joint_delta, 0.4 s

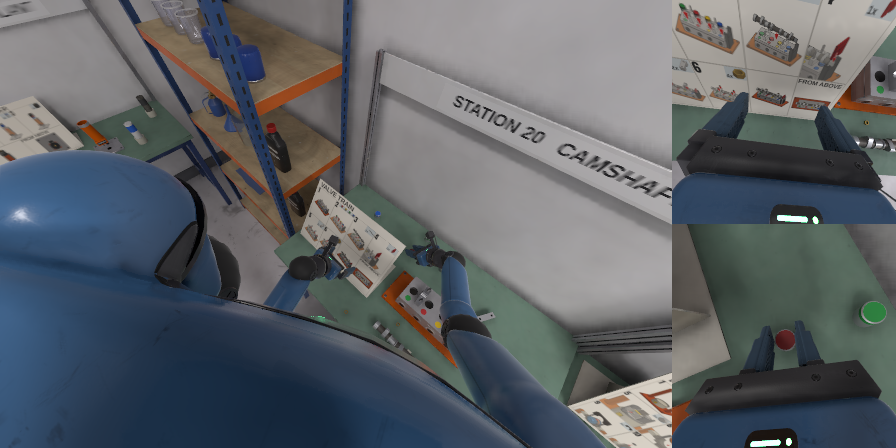R joints -3 25 40 44 -49 100, 613 -75 35, 34 54 -77, 84 -54 0, 31. L joints -4 -32 128 13 -58 160, 372 156 189, 61 -22 -76, -35 -94 0, 94. Torso joints 845. Base. Camera 91 31 936, 46 24 -85, 46 -89 0

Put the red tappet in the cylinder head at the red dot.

R500501499500501499469 B500500500
